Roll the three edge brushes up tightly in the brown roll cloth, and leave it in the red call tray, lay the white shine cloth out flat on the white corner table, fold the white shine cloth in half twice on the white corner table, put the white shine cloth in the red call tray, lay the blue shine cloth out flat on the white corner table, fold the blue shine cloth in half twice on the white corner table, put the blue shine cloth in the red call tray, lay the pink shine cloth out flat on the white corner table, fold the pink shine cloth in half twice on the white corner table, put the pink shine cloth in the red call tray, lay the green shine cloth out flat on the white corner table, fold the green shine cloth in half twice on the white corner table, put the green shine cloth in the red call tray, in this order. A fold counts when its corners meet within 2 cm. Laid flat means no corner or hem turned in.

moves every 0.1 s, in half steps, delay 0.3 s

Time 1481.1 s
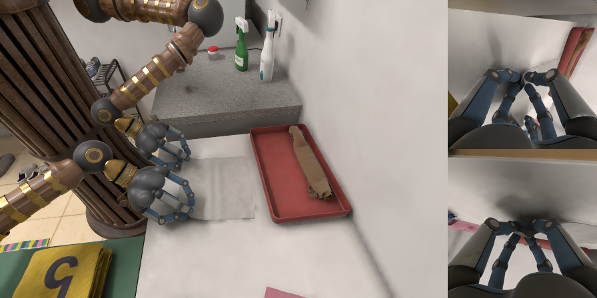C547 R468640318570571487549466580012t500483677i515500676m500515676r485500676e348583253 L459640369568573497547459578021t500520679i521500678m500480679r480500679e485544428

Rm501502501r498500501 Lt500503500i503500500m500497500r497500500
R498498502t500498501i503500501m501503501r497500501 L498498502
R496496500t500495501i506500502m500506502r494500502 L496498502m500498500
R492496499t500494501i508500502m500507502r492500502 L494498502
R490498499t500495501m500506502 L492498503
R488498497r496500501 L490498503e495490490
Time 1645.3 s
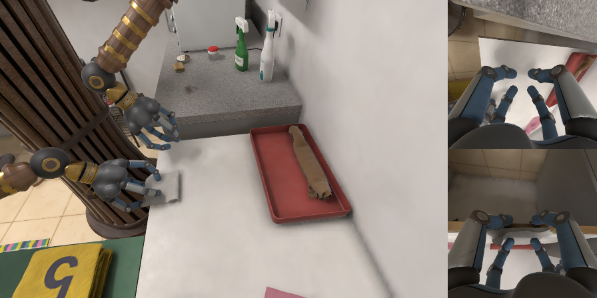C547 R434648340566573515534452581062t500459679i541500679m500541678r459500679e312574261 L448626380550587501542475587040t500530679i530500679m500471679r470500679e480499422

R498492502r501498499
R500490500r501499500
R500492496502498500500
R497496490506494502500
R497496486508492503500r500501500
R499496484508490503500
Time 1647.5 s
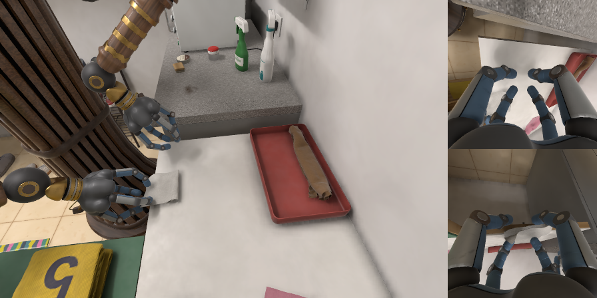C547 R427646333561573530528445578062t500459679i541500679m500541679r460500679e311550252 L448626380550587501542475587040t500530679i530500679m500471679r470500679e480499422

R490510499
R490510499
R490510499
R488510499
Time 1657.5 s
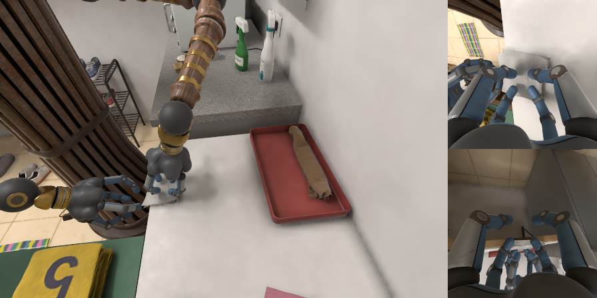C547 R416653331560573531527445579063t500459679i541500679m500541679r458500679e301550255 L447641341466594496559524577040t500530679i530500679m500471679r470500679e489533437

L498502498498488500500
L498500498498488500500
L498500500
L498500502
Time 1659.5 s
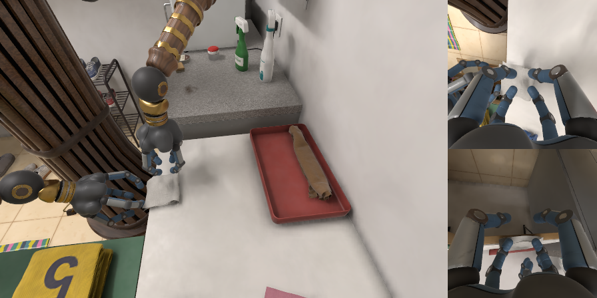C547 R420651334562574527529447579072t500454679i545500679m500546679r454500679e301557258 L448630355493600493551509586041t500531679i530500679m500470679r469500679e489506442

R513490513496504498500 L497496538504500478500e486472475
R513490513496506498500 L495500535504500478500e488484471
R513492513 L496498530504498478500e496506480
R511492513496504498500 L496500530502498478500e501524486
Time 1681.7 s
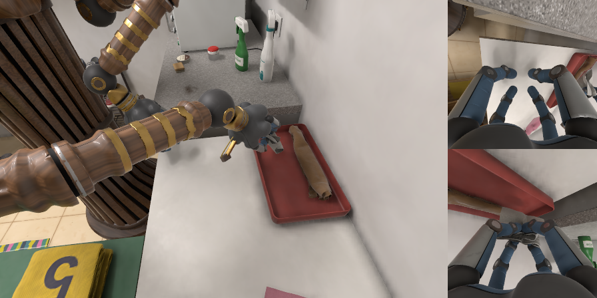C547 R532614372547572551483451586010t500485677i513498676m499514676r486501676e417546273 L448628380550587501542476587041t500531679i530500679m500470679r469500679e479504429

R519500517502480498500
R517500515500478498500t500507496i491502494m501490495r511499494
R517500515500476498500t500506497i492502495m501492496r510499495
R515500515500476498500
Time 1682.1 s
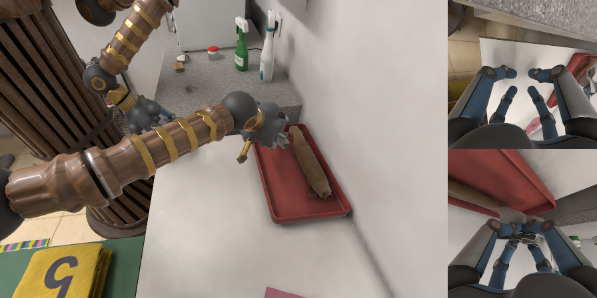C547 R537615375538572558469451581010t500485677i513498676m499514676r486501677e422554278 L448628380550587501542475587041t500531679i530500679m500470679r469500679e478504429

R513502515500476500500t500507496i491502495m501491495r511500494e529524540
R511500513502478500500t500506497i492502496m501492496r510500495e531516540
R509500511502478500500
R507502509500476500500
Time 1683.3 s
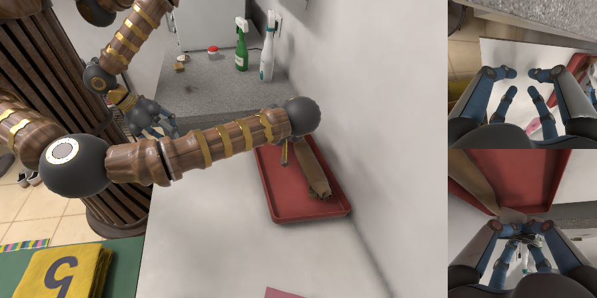C547 R543617381503570571431450552008t500486677i512498676m499513676r486501677e440563304 L448628380550587501542475587041t500531679i530500679m500470679r469500679e478504429

Rt500506496i491503495m502491495r511499494
Rt500506497i492503496m501492496
hold
hold
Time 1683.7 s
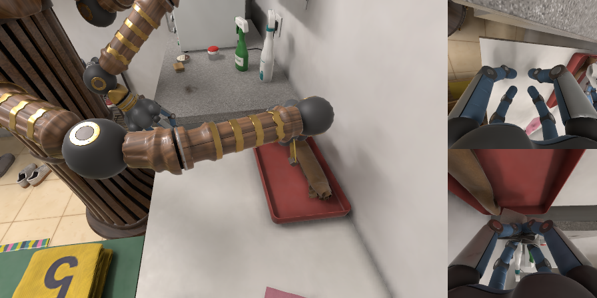C547 R543617382496571571426450545008t500486677i512497676m499513676r486501677e443563311 L448628380550587501542476587041t500531679i530500679m500470679r469500679e478504429

R496498502500498500500i491502495m501491495
hold
hold
hold
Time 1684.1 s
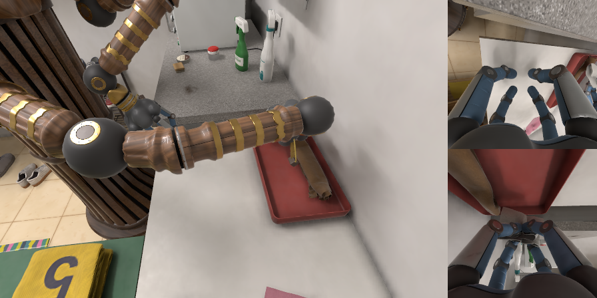C547 R543617382495571571426450545009t500485678i513498677m499514677r486500677e443563311 L448628380550587501542476587041t500531679i530500679m500470679r469500679e478504429

R498498500
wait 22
R498502504e507494513
R499506508
R499508512500498500500
R497512514
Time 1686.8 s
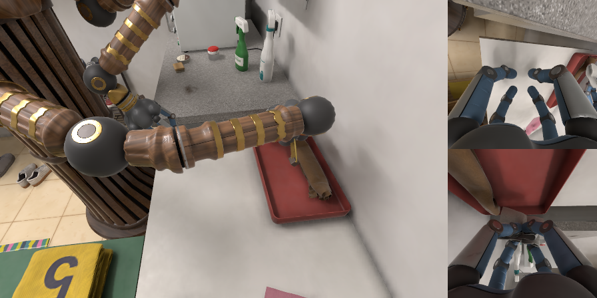C547 R543617382495571571426450545009t500485678i513498677m499514677r486500677e444562311 L448628380550587501542476587041t500531679i530500679m500470679r469500679e478504429

R499514516500498500500
R499514514
R499514512
R498514506
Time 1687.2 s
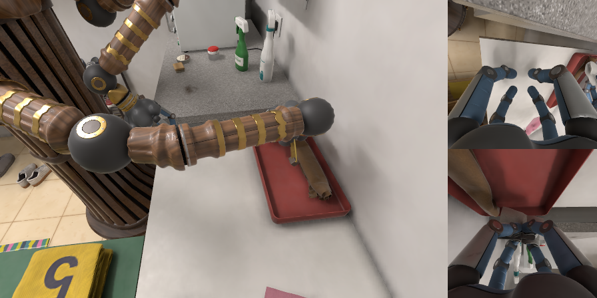C547 R543620384494571571426450544009t500485678i513498677m499514677r486500677e445563314 L448628380550587501542476587041t500531679i530500679m500470679r469500679e478504429

R496514504
R496514502
R496512502
R498512500
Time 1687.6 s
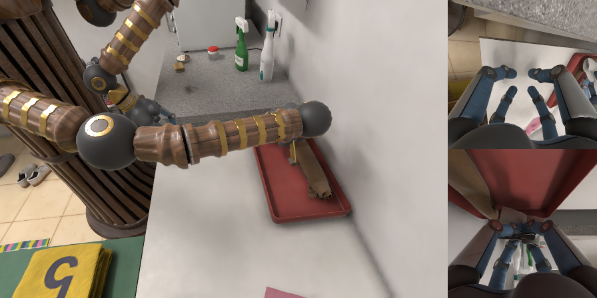C547 R543624386494571571425450544009t500485678i513498677m499514677r486500677e445565316 L448628380550587501542476587041t500531679i530500679m500470679r469500679e478504429

R498514498
R498516494
R497516490
R497514486
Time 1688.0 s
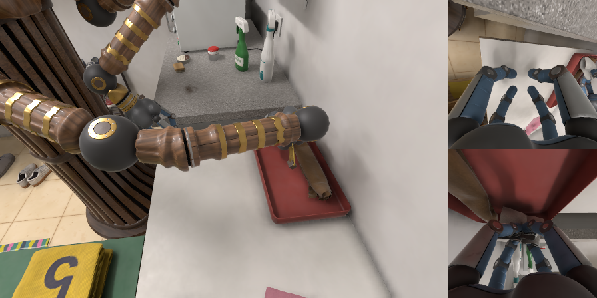C547 R543627386494571571425450544009t500485678i513498677m499514677r486500677e445567317 L448628380550587501542476587041t500531679i530500679m500470679r469500679e478504429

R499514486
R499514486
R497514490498498500500
R497514490
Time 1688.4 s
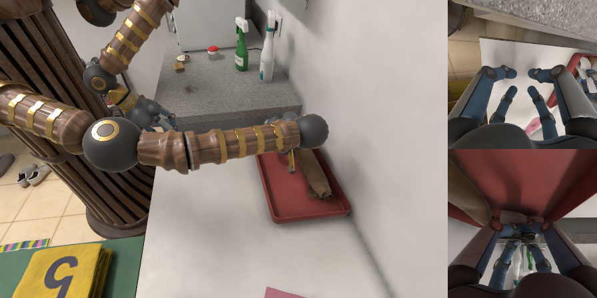C547 R544631384494570571425450544009t500485678i513498677m499514677r486500677e445569318 L448628380550587501542476587041t500531679i530500679m500470679r469500679e478504429

R497512492
R497512492
R498512494
R498512496
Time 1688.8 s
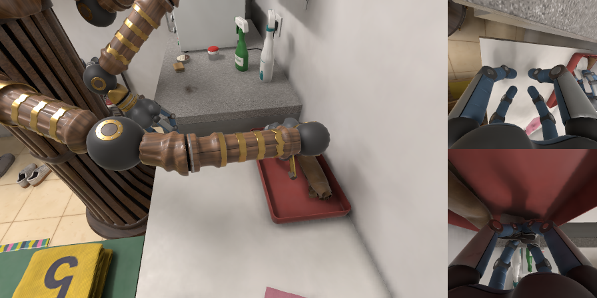C547 R544635381493571570425450543009t500485678i513498677m499514677r486500677e445570320 L448628380550587501542476587041t500531679i530500679m500470679r469500679e478504429

R496510498
R496508498
R496506498
R496506498
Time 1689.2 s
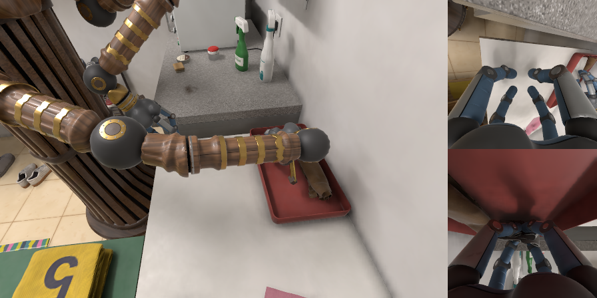C547 R544638380493571570425450543009t500485678i513498677m499514677r486500677e446571322 L448628380550587501542476587041t500531679i530500679m500470679r469500679e478504429

R496504498
R496502500
hold
hold
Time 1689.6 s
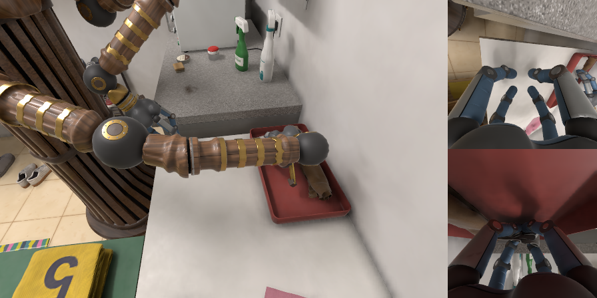C547 R544640379493571570425450543009t500485678i513498677m499514677r486500677e446572322 L448628380550587501542476587041t500531679i530500679m500470679r469500679e478504429

R496498500
hold
hold
hold
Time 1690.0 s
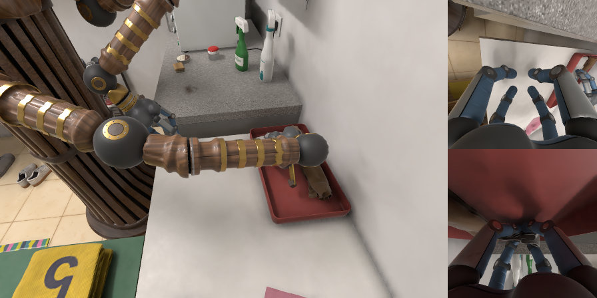C547 R544640379493571570425450543009t500485678i513498677m499514677r486500677e446572323 L448628380550587501542476587041t500531679i530500679m500470679r469500679e478504429

R496496500500502500500
R496492500t500504498i495502497m501494497r508500496
R496492500502502500500t500499500i501502500m501501500r500500499
R496494502t500495501i507502502m501506502r495500501
R494496504t500493501i509502502m501508502r492499501
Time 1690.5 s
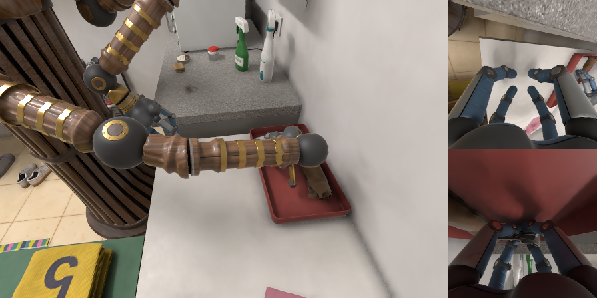C547 R544640379494571570425450544009t500485678i513498677m499514677r486500678e445572322 L448628380550587501542476587041t500531679i530500679m500470679r469500679e478504429

R494494504t500493501i509502502m501508502r492499502e505492510
Rt500497501i505501501m501504501r495499501
R498496498498500498500t500499500i501500500m500501500r499500500
R498500496496500498500
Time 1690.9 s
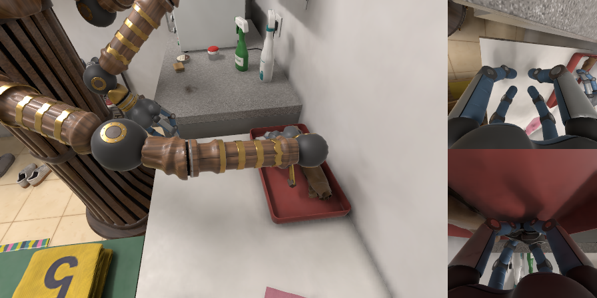C547 R544639379494570571426449544023t500478679i521500679m500521679r479500679e445571321 L448628380550587501542476587041t500531679i530500679m500470679r469500679e478504429

R497498492494500498500
R497498490492500499500
R499498490492500501500
R499498490492500501500
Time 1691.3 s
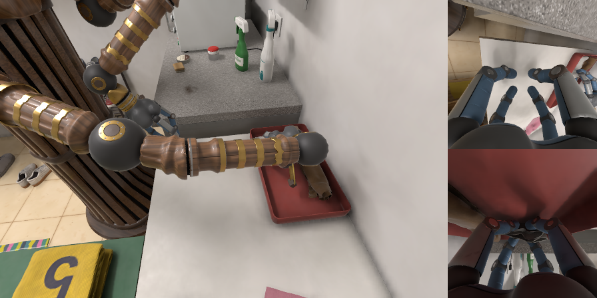C547 R545639378495572569425451545025t500477679i523500679m500522679r477500679e445570320 L448628380550587501542476587041t500531679i530500679m500470679r469500679e478504429

R499496492490500499500
R499496492490500499500
R497496490492500499500
R497498490492500499500
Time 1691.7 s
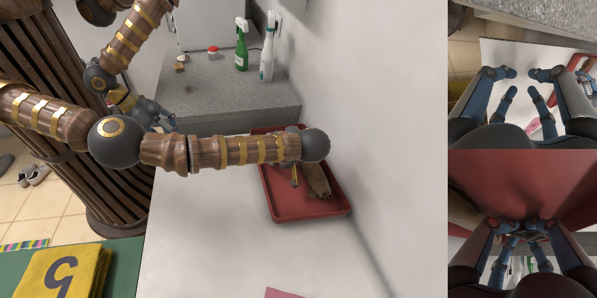C547 R545639375495576564425454548025t500477679i523500679m500522679r477500679e446568320 L448628380550587501542476587041t500531679i530500679m500470679r469500679e478504429

R499498490492500499500
R499498490492500499500
R499498488492500501500
R499498488492500501500
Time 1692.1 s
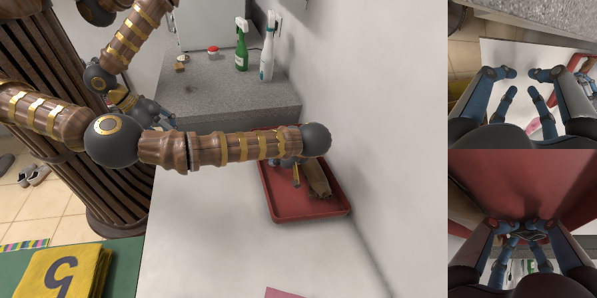C547 R546639373495580559425458551025t500477679i523500679m500522679r477500679e446566319 L448628380550587501542476587041t500531679i530500679m500470679r469500679e478504429

R499498490490500499500
R499496490490500499500
R499496488492500499500
R499498490492500499500
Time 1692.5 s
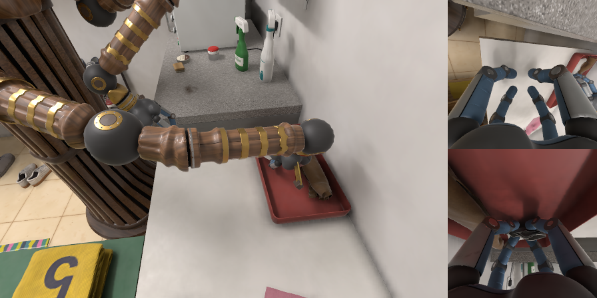C547 R546640370495584554425462553025t500477679i523500679m500522679r477500679e446564319 L448628380550587501542476587041t500531679i530500679m500470679r469500679e478504429

R499498488492500499500
R499498488492500499500
R499496488492500499500
R497488488492500501500
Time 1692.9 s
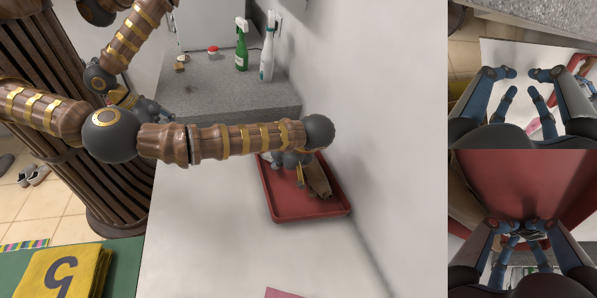C547 R547640367496587549424465556025t500477679i523500679m500522679r477500679e447563319 L448628380550587501542476587041t500531679i530500679m500470679r469500679e478504429

R495478484494502500500i501500500m500501500r499500500
R495472484496502498500e501478492
R493472483496502498500e503478492
R493472485496502500500
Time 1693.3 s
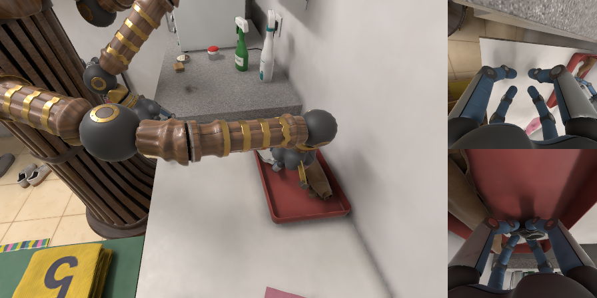C547 R547638363497590544425469558026t500477679i523500679m500522679r477500679e446560318 L448628380550587501542476587041t500531679i530500679m500470679r469500679e478504429

R493476483496502500500t500499500
R490476471496502500500
R485478459496504500500
R484480451498506500500
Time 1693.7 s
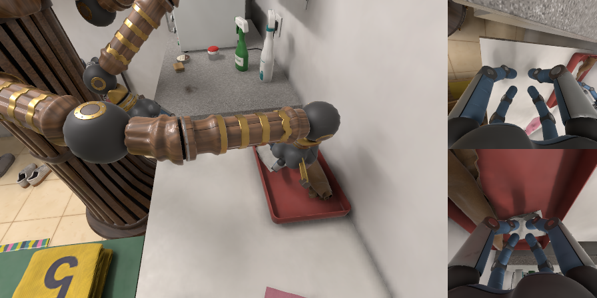C547 R547632359498591541426471560026t500477679i523500679m500523679r477500679e445556313 L448628380550587501542476587041t500531679i530500679m500470679r469500679e478504429

R484480453500506500500i501500500m500501500r499500500
R484480453500504500500
R482480453498504500500e486486473
R482480453498506500500
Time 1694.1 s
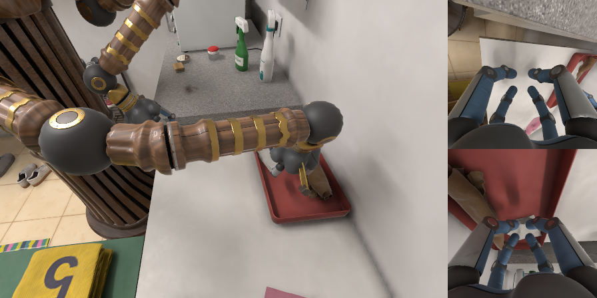C547 R544628349499592540428472563027t500476679i524500679m500523679r476500679e441554304 L448628380550587501542476587041t500531679i530500679m500470679r469500679e478504429

R484478455498506500500t500499500m500501500
R484480453498504500500
R485482457498504500500
R490488475
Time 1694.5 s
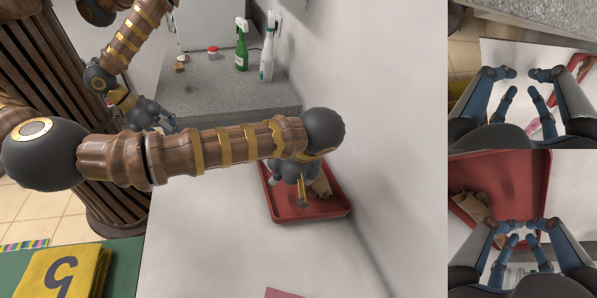C547 R541624338501592539431473567028t500476679i524500679m500524679r476500679e436550295 L448628380550587501542476587041t500531679i530500679m500470679r469500679e478504429

hold
hold
hold
R499498512498506502500t500497500i503500500m500502500r497500500
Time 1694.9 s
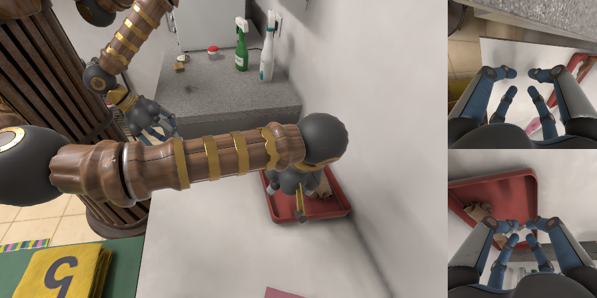C547 R539622331502592538432474568030t500475679i524500679m500525679r476500679e434550291 L448628380550587501542475587041t500531679i530500679m500470679r469500679e478504429

R502498520496514504500t500492500i509500500m500508500r491500500e509490515
R504496528492520505500t500488500i513500500m500512500r487500500
R505496532492524505500
R503498538492526505500i506500500r494500500
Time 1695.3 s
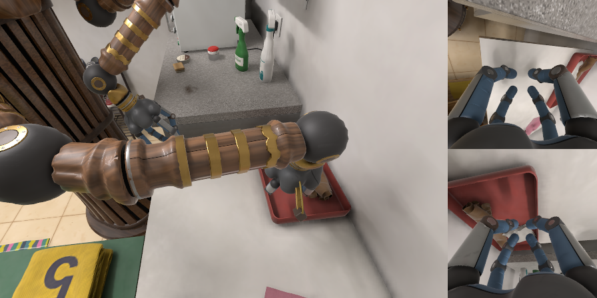C547 R539622333502593537436473572035t500472679i527500679m500527679r473500679e434548292 L448628380550587501542475587041t500531679i530500679m500470679r469500679e478504429

R505498538490528505500
R505496542491530507500
R506496544491532507500
R505498542491530507500e523482536 Le502502506
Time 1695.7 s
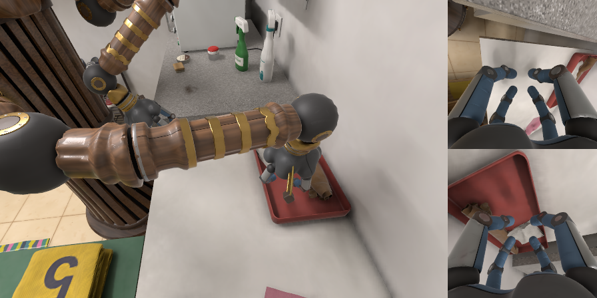C547 R541622340505595530453476585054t500463679i537500679m500537679r463500679e436545294 L448628380550587501542475587041t500531679i530500679m500470679r469500679e478504429

R505498542490528505500t500497500i503500500m500503500r497500500
R505498542490528505500t500492500i508500500m500508500r492500500
R504500544491530507500t500487500i513500500m500514500r487500500
R504502546491532507500t500487500i513500500m500513500r487500500
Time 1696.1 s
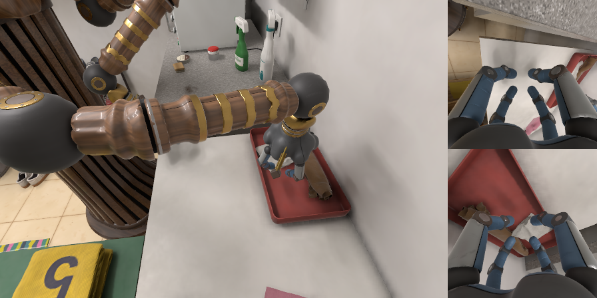C547 R543622349506597521475481595055t500462679i538500679m500537679r462500679e440541300 L448628380550587501542475587041t500531679i530500679m500470679r469500679e478504429

R504504550489534507500t500492500
R502508550489534507500e529492564
R502510550489532507500
R504510548491532507500
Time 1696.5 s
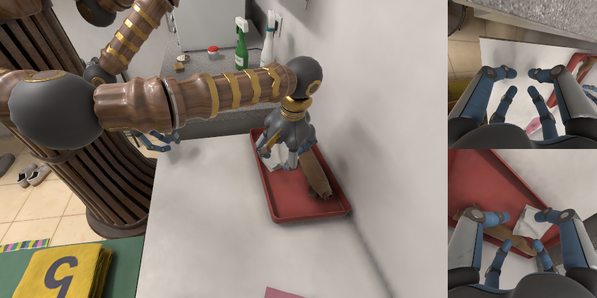C547 R544623359505599513500487599084t500448679i551500679m500551679r449500679e444539309 L448628380550587501542475587041t500531679i530500679m500470679r469500679e478504429

R504512546490530505500
R501516538490526505500
R501514532492522505500
R500514524496516502500
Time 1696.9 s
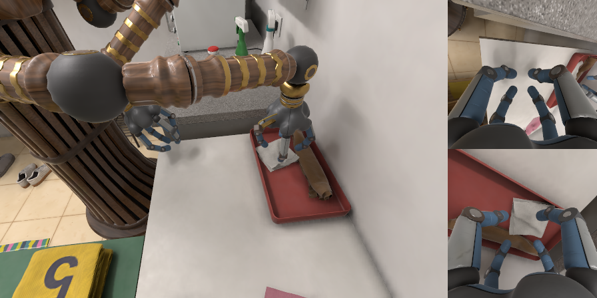C547 R545626369502600504525496597085t500447679i553500679m500552679r447500679e449538323 L448628380550587501542476587041t500531679i530500679m500470679r469500679e478504429

R497516514496508502500
R496518506498504500500
R498522502e503512514
R498524500
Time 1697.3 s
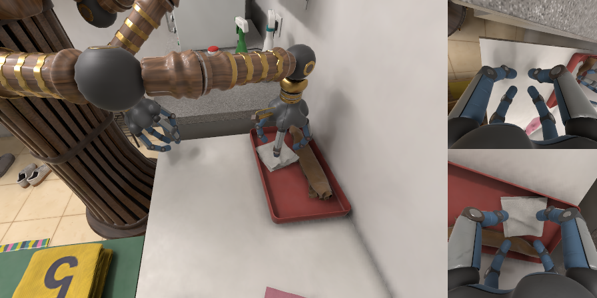C547 R545629374499600500537501593085t500447679i553500679m500552679r447500679e452541331 L448628380550587501542476588041t500531679i530500679m500470679r469500679e478504429

R498524500
R496524500
R496520500
R498516500
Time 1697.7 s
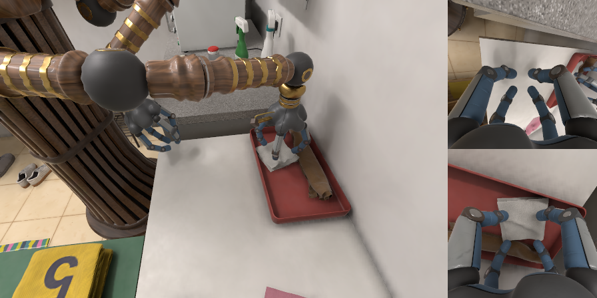C547 R545635374499600500538500592085t500447679i553500679m500552679r447500679e452543332 L448628380550587501542476588041t500531679i530500679m500470679r469500679e478504429

R498512500
R496510502
R496510500
R498506500
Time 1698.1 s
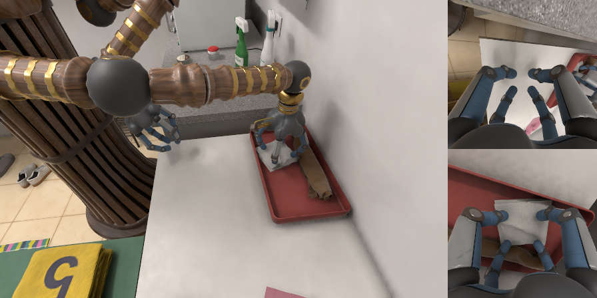C547 R545639374500600500538500592085t500447679i553500679m500552679r447500679e452546332 L448628380550587501542476588041t500531679i530500679m500470679r469500679e478504429

R498504500
hold
hold
hold
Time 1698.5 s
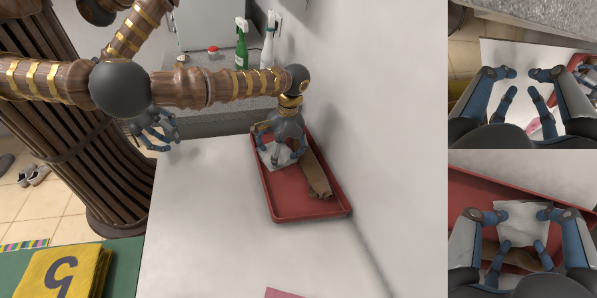C547 R545641374500600500538500592085t500447679i553500679m500552679r448500679e452547333 L448628380550587501542476588041t500531679i530500679m500470679r469500679e478504429

R496502500
R496504500
hold
R496506500m500501501
Ri500501500r499500501
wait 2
R496506502500504500500m501501500
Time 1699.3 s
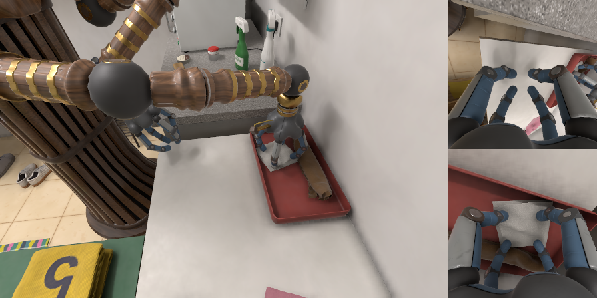C547 R545641374500600500538500592085t500447679i553500679m500553679r447500679e452547332 L448628380550587501542476588041t500531679i530500679m500470679r469500679e478504429

R496506504500510502500
R494506506500512502500
R493506509500514500500i501500500
R493506509500516500500
R493506511500514502500m499502501
